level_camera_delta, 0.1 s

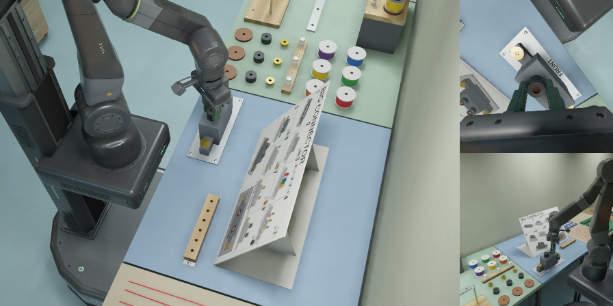R -47 1079 852, 0 100 0, -59 0 81, 30. Base. Camera 1188, 0 83 56, 100 0 0

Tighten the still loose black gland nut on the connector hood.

R500501500500500500515
